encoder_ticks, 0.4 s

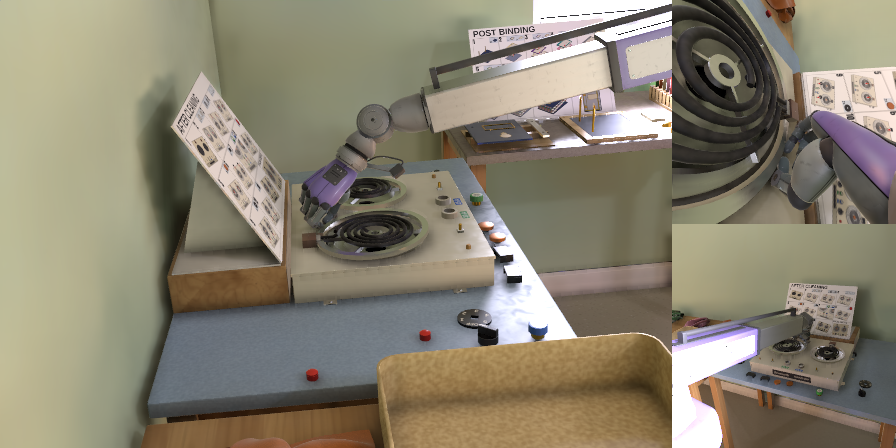R joints -2 78 315 29 -42 -81, 947 83 59, 36 -22 -91, 52 85 0, 0, tips 18 37 104, 19 59 103, 6 37 86, -9 31 79, -18 32 71. Torso joints 692. Base. Camera 743 1480 662, 11 -91 -39, -99 -9 -8
2027,2937,315,2375,1574,1129,0,18,37,104,19,59,103,6,37,86,-9,31,79,-18,32,71,692,0,0,2048

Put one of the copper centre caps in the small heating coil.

2025,2937,309,2373,1575,1131,0,17,37,103,19,59,104,6,36,86,-9,31,78,-18,32,70,692,0,0,2048
